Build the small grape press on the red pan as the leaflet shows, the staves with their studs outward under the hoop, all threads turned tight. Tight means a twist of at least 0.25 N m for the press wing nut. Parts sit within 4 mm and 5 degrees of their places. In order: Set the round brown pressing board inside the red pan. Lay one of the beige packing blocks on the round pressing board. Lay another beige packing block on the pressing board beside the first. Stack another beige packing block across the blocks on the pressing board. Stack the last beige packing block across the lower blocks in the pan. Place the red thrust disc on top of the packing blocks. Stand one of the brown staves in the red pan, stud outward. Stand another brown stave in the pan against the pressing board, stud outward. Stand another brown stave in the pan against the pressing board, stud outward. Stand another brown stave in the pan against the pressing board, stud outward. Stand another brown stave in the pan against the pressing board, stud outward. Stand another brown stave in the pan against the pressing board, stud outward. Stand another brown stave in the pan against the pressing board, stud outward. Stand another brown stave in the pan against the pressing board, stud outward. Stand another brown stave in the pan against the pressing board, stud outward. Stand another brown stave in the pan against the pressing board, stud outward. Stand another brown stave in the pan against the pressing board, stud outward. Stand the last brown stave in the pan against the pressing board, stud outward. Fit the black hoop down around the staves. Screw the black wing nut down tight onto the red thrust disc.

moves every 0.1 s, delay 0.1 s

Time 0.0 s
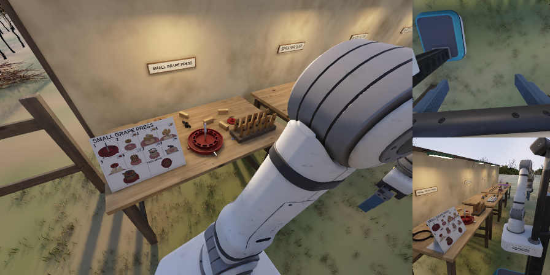C542 R620609302499600500586501551110e536519279

hold
R500497500
R500491500e500491500
R500482500e500482500
R500475500e499476500
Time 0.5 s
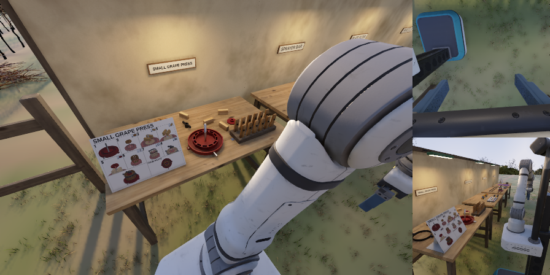C542 R620609302499600500586501551110e535520279

R500473500e499477500
R500474500e499478500
R500477500e500479500
R500480500e500479500
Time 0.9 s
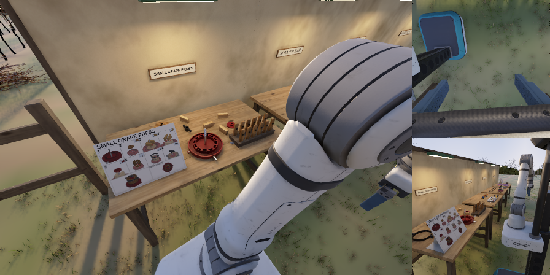C542 R620607301499600500586501551110e535519279

R500484500e502479501
Re502485501
hold
hold
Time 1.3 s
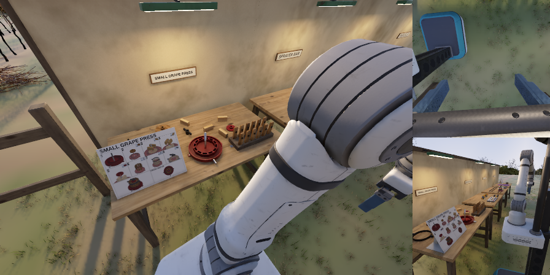C542 R620610301500600500586501551110e536519279

hold
hold
hold
B500500494
B500500485
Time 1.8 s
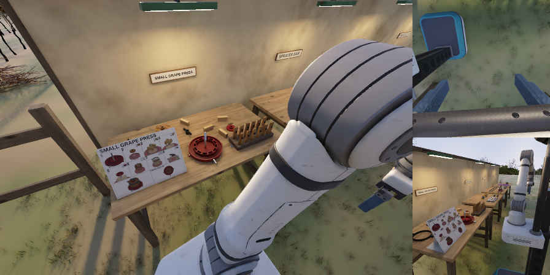C542 R620609301499600500586501551110e536519279

B499500470
B499500455
B499500440
R501500499 B499501427
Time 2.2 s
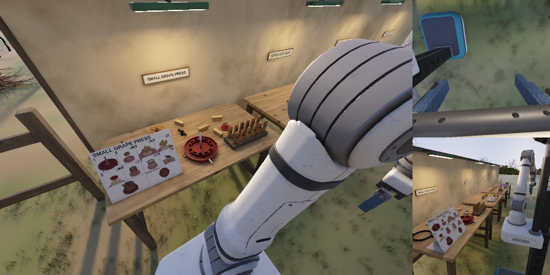C542 R620609301500600500586501551110e535519280

B499502416
R500500499 B498503404
B498503395
R500500499 B498504389
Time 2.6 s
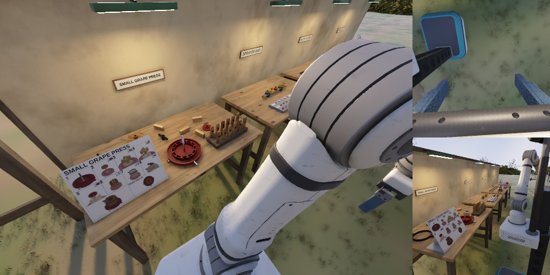C542 R620609301499600500586501551110e535519280

R501500500500501500500 B498506385
R500499499 B498507384
B499508382
R500500501 B499510384
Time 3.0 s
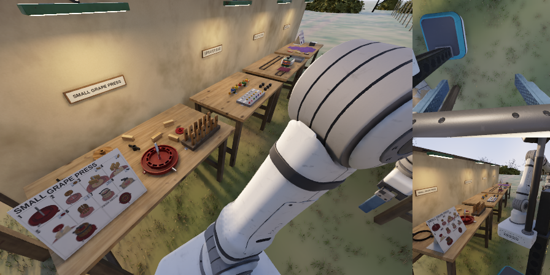C542 R621609301499600500587500550110e535519280

B498513390
B497514398
B498514404
B496516417
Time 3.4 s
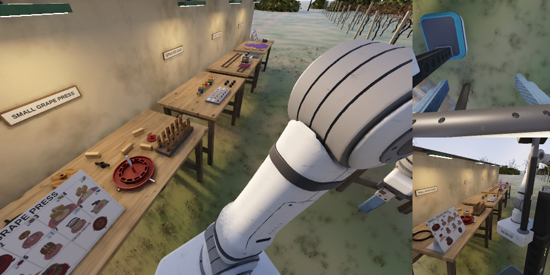C542 R621609301500600500587500550110e535519280

B495519437
R498499496 B497517456
R499501504500499500500 B499517468
R500501505
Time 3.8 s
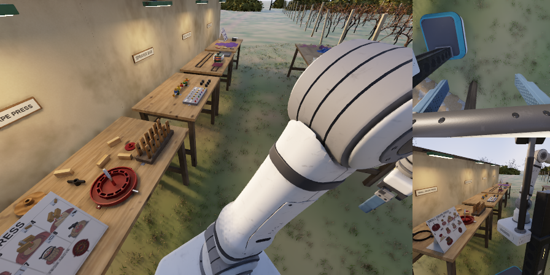C542 R620609301499600500587500550110e535519279

B505519493
B514519498
R498500505 B524518497
B533516493
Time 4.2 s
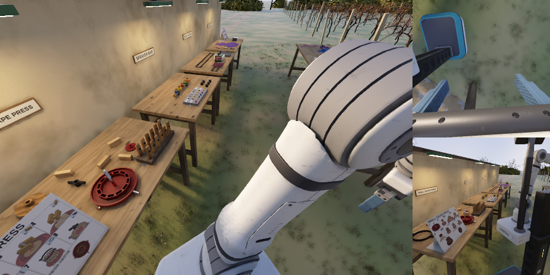C542 R620609301499600500586501551110e536519279

R500500501 B541515495
B547514497
B552513498
B556512499
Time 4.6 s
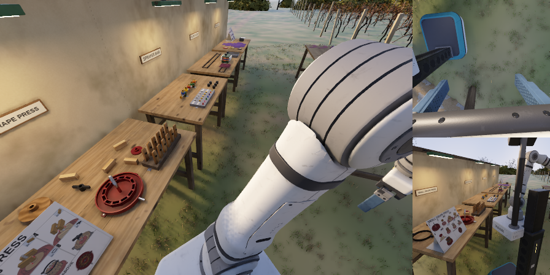C542 R620609302499600500586501551110e536519279

B558511501
B558510502
B555510502
B551509502
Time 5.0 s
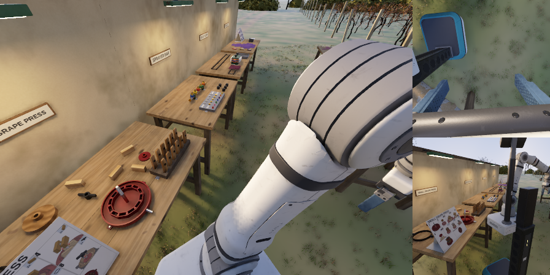C542 R620609302499600500586501551110e537519277

B546509500
B539508498
B531508495
B521508492
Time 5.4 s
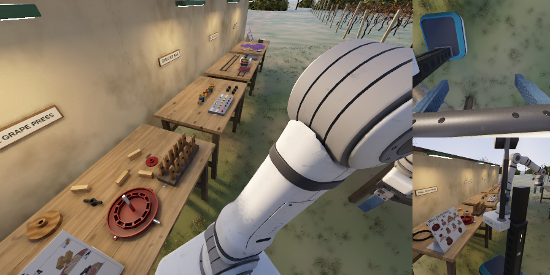C543 R620609301499600500586500551110e537519278

B512508488
hold
hold
hold
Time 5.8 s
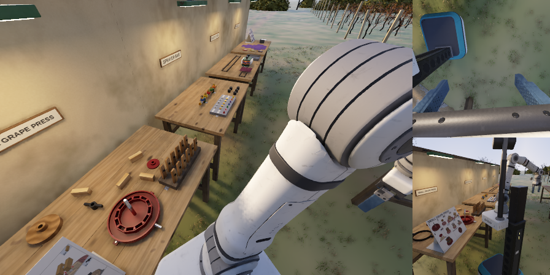C542 R620609301499600500586500551110e536519279

hold
hold
hold
hold
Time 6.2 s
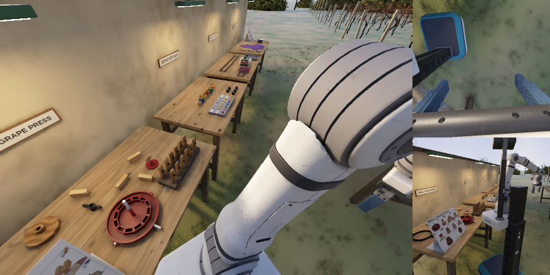C542 R620609301499600500586501551110e536519279

R499500501500500500460 B500500500
R493502505500501500460
R484504511499503499460
R471508519498506499460
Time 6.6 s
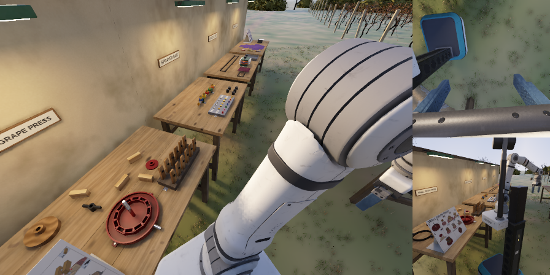C542 R618610303499600500587501550101e535519279

R459511527498508499460
R450513533498510499466
R448513533498510499500
R447514531497510499500
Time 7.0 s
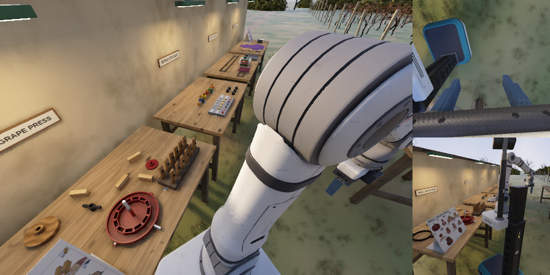C542 R601615314501600496592500539065e526517279

R446514530497511500500
R445514530498511500500
R445514529498511500500
R444514527497511500500
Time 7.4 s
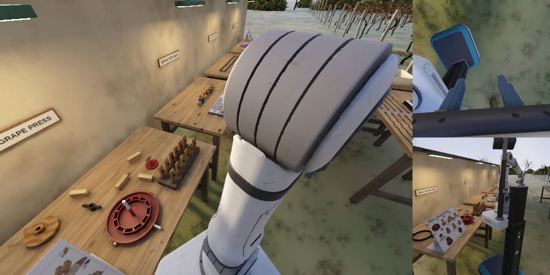C542 R579620326502600492597500525054e518516277

R443514526497511500500
R442514525498511501500
R442514524498511501500
R441514522497511501500
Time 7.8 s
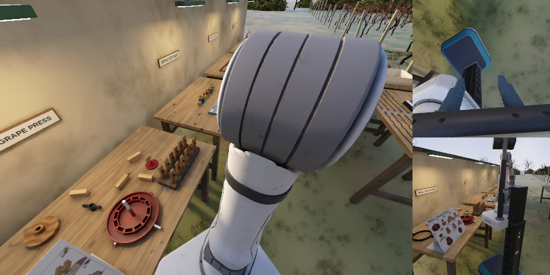C542 R556626336501599487600500510054e516516277

R440514522497511501500
R439514520497511501500
R439514518497511501500
R439514516497511502500
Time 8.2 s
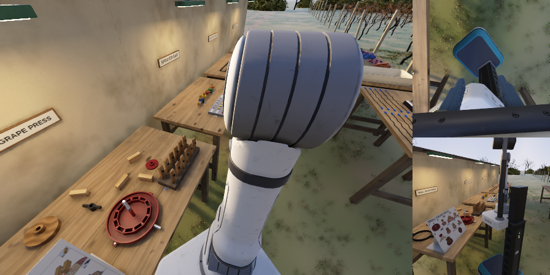C542 R532632345500598482600499494054e516517282

R438514515497512502500
R437514514497512502500
R437514513497511502500
R437514511497511502500
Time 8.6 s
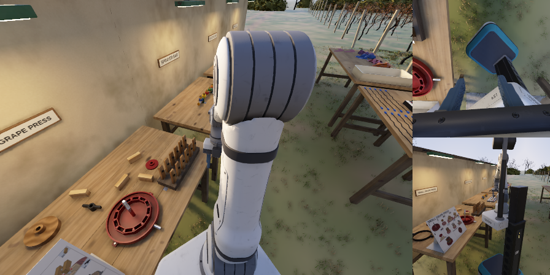C542 R506638350496597478598499478054e514518292

R441513509497511502500
R461508505498508502500
R484503503
hold
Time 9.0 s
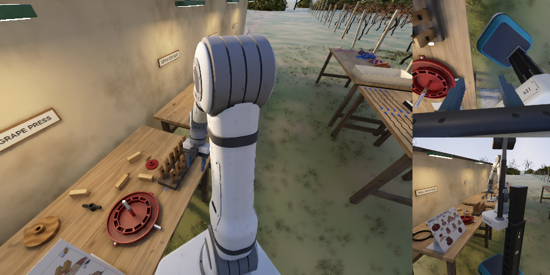C542 R487642353492597475594499466054e508520301

hold
R475505502499504501500
R449511504498509502500
R435514504497511502500
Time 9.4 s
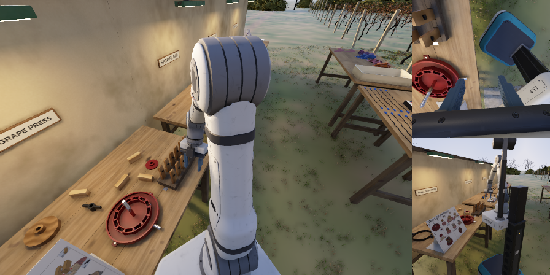C542 R480643354490596475593500462054e506521303

R435514503497511502500
R436513500497511502500
R435513498497511502500
R435514497497512503500
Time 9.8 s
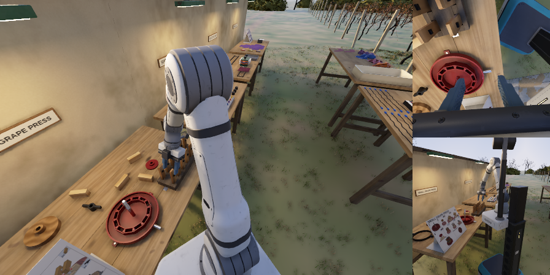C542 R455649354484595473586500448054e496525312

R435514496497512503500
R436513495497511503500
R436513493498511503500
R436514492498511503500
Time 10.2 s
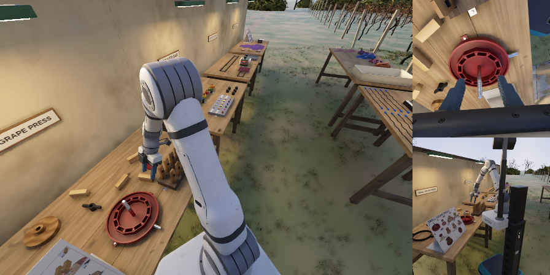C542 R428655352477593472577499436054e483531317

R436513490498511504500
R436513489498511504500
R436513488498511503500
R437514487498511503500
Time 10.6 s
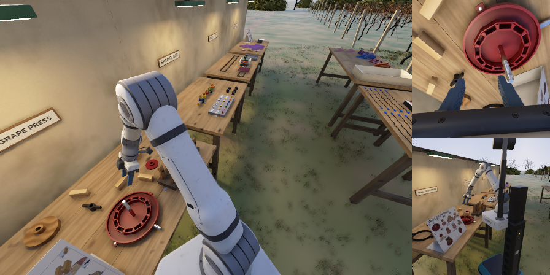C542 R403660348470592474566500425054e469539318

R437514486498511504500
R438513484498511504500
R438513483498511504500
R438513481498511503500
